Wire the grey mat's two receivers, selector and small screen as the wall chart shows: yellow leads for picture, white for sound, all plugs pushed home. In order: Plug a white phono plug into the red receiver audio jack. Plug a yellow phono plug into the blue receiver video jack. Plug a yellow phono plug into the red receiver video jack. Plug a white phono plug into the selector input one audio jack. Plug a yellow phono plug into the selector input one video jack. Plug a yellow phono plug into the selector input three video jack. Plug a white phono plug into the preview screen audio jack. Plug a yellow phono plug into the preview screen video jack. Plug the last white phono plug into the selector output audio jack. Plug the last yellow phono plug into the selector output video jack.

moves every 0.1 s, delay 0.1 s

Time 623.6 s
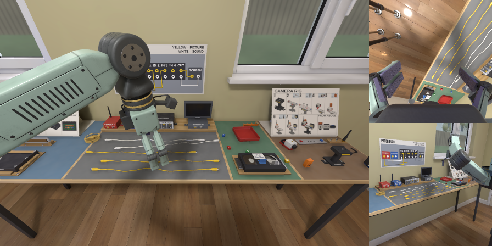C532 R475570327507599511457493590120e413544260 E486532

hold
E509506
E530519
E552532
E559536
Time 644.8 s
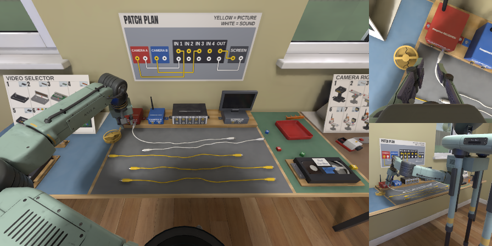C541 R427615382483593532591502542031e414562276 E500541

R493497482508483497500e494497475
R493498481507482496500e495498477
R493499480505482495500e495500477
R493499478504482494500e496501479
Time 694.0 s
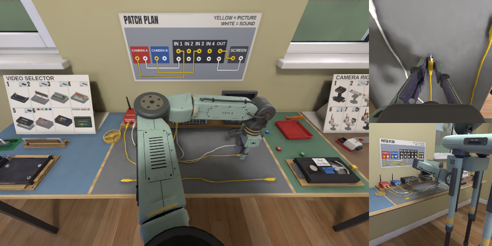C541 R562634351499600500497500400020e475563332 E500541

R500500500500500500480
R500500500
hold
hold
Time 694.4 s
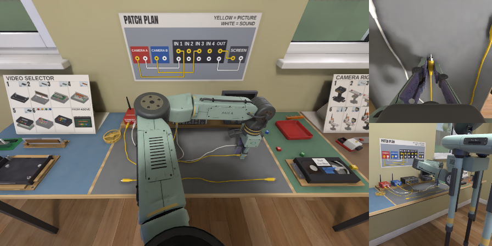C541 R562634351499600500497500400012e475563332 E500541

hold
hold
hold
hold
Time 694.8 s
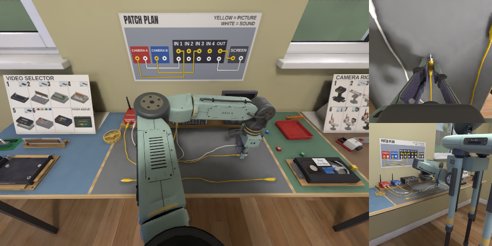C541 R562634351499600500497500400010e475563332 E500541

hold
hold
R500492500
R499484501501499499500
R495477504505494498500
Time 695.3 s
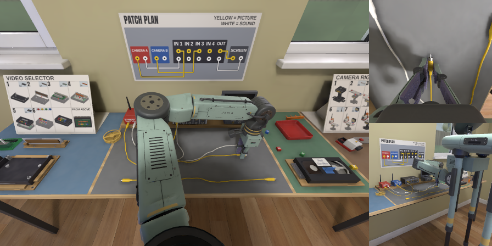C541 R562633350499600500497500400010e475563332 E500541

R490476507509490496500e481480489
R486477509511487494500
R485481509510486493500
R484484511510485492500
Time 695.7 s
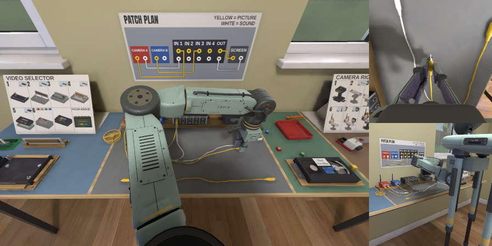C541 R559624353504599511510511401010e468556328 E500541

R482486512510485492500
R481487512509485493500
R479487513508484492500
R477489514506483492500e476494483
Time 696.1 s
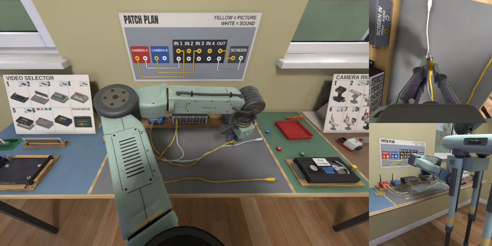C541 R552617358511596527533522408010e457552322 E500541

R475490515505482492500
R474492516504482493500
R472494517503482494500
R470497518501481494500e483501487
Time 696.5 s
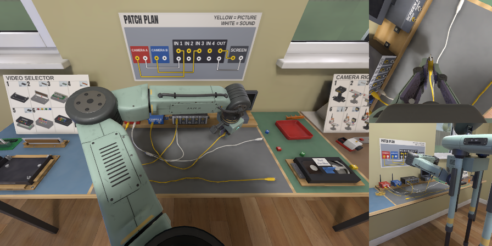C541 R542613364514592537557524421010e447551316 E500541

R470499518499481495500e485500488
R469500518498481495500e487502490
R470501517497482495500e490503492
R472502515495482496500
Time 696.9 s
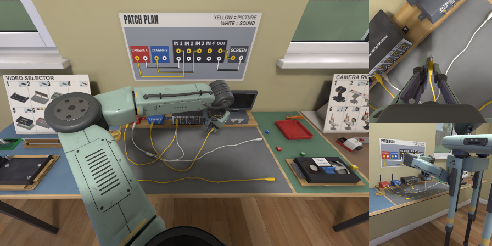C541 R529612372510591540578518440010e440552311 E500541

R474503514493482496500
R477503513491483497500
R478504512490483497500
R480504511489483498500
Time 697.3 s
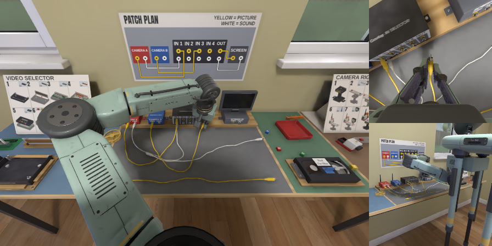C541 R518613378506594533591508460010e438554309 E500541

R482505510489484499500e506501506
R484505509488485499500e509500508
R484506508487485500500
R486507508487486500500
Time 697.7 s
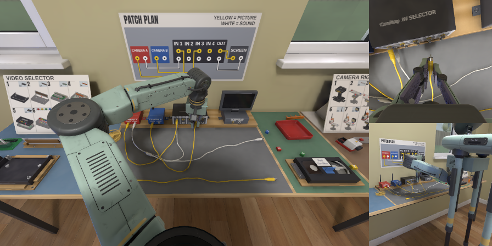C541 R510615382502598518598501482010e440555312 E500541

R488509508488488501500
R492511509492492501500
R496512509495495501500
R498509506
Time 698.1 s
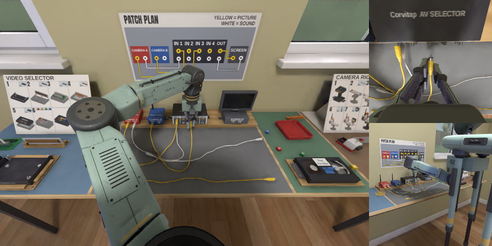C541 R505619385500600502600500499010e445558317 E500541

hold
hold
hold
hold
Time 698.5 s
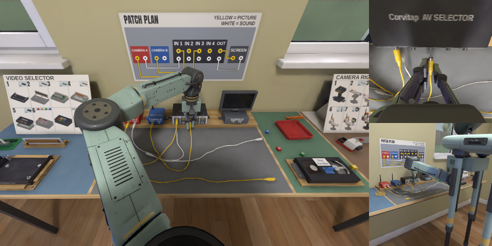C541 R505621387500600500600500501010e446559318 E500541

R500500504
R500499508
R500500509
R500500508501501500500
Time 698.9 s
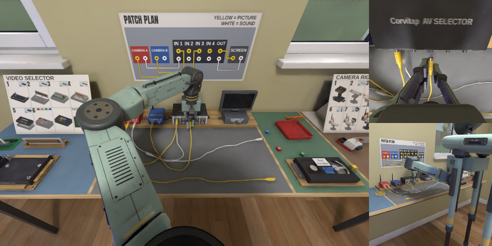C541 R505621388500600500600500501010e447560319 E500541

R500500505
hold
hold
R500500505
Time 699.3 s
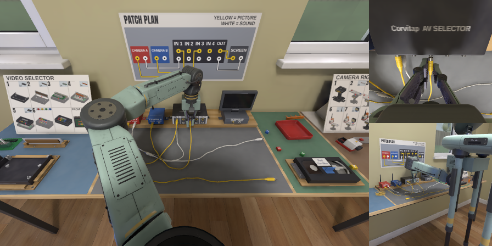C541 R505621390500600500600500500010e448560320 E500541

R500500508
R500500510e506497503
R500500510
R500500509
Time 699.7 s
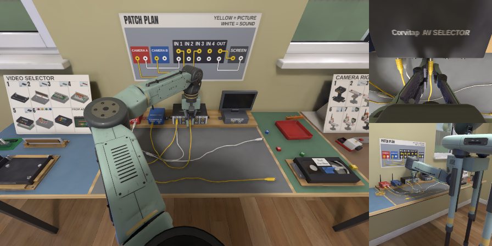C541 R505621392500600500600500500010e450560321 E500541

hold
hold
R500500502
R500500499
R500500498
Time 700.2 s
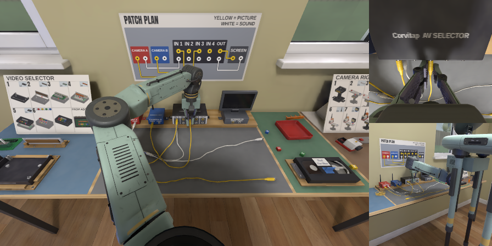C541 R505621393500600499600500500010e450560321 E500541

hold
hold
R501500499499500499511
hold
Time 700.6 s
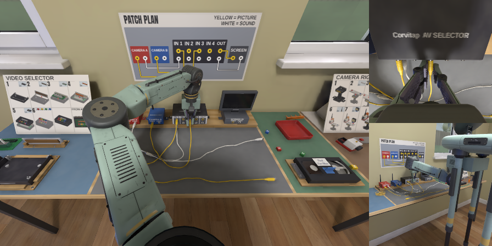C541 R505621392500600501600500500010e449560320 E500541

hold
hold
R500498500
R500492499
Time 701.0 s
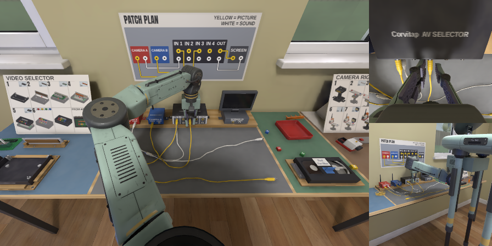C541 R505621392501600500600499500022e449560320 E500541

R502485497502501500503
R509484496506505500500
R517486496511509499505
R523491496514511498500e491492491
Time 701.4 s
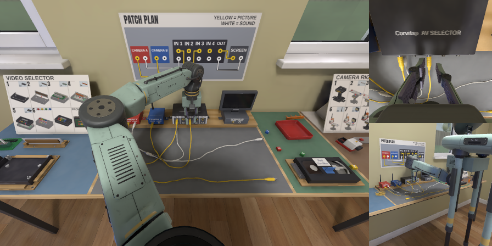C541 R506617391501600503600499499024e448558319 E500541

R526495496515513498500e491493491
R529497496515514499503
R534498495514515500505
R537498494513515501500
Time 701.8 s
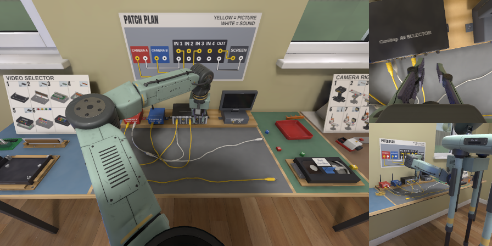C541 R517614390505597524598500479030e445555316 E500541

R540499493511515501500e509496505
R545499492510517501500
R551498491509518502500
R554499491506518503500e526499516
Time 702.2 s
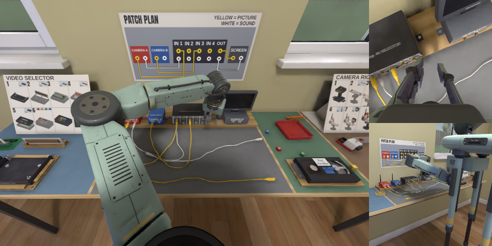C541 R534613387511592538591507458032e449554318 E500541

R555500490503518504500e533498518
R554501490500519505500e538500519
R552502490498519506500e541502518
R547504491496518507500e542503516
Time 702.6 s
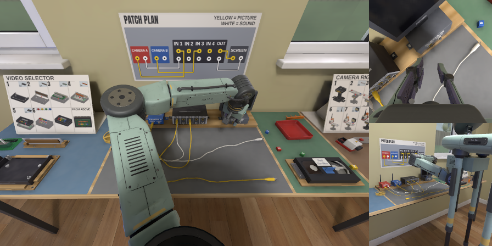C541 R557613383516590539575514436032e463554326 E500541

R543504491494517508500e544505515
R538505492492515508500e545506513
R535506492490515508500e546507511
R531507493489514509500
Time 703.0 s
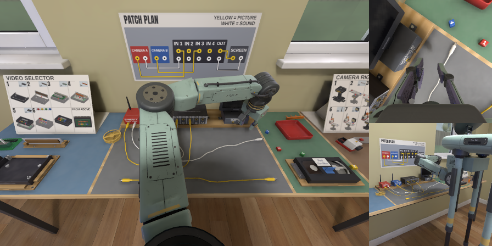C541 R573614379515594530558516420032e481556332 E500541

R527506494489513509500
R524507495489513508500
R521507496489512507500
R515505497492509506500
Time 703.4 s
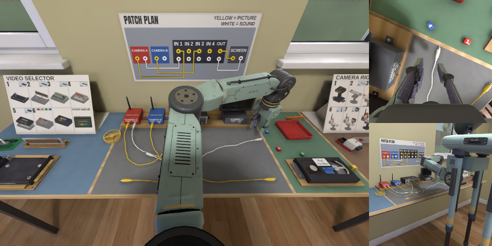C541 R586617376507599512539508408032e500560335 E500541

R510503497495505504500
R505501498497502502500
hold
R500500500
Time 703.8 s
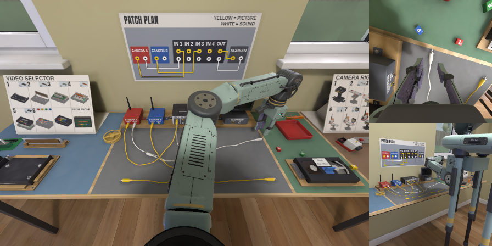C541 R591619375500600500528500404032e511563334 E500541

hold
hold
hold
R500507500501503500496
R500515500501505500488
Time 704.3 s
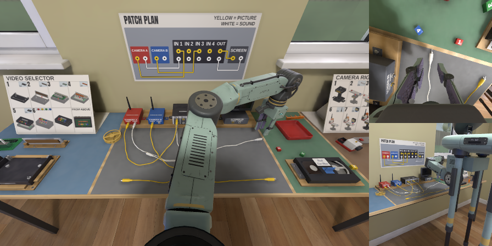C541 R591619375500600499528500404032e511563334 E500541

R500527500500507499500e496509502
R500533500500507499500
R500530500500505500500
R501520499
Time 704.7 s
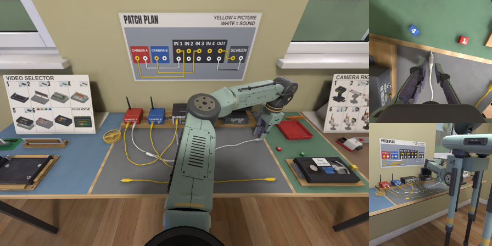C541 R591629375500600500520500402020e510566335 E500541

R500509500
hold
R500500500
R500500500500500500479
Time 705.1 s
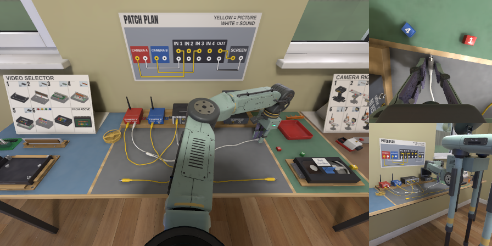C541 R592634375500600500518500402020e510569335 E500541

hold
hold
hold
hold
